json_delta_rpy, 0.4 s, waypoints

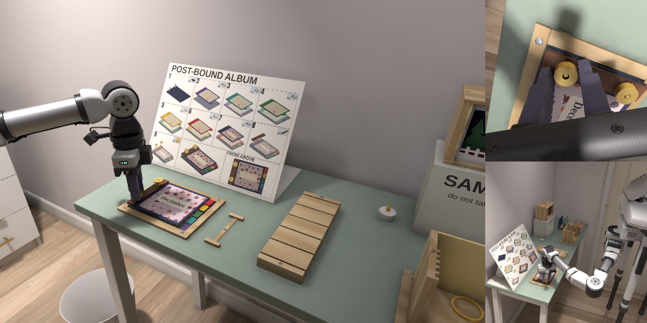R 644 112 40, 0 -1 -100, 91 41 -1, 26. Base. Camera 131 -333 468, 83 29 -48, 34 -94 1

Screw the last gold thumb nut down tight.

{"arm": {"position": {"x": 0.2, "y": 0.5, "z": 0.0}, "rotation": {"roll": 0.1, "pitch": 0.2, "yaw": 7.7}, "grip": 0.00}, "base": {"forward": 0.0, "left": -0.1, "turn_left": 0.0}}
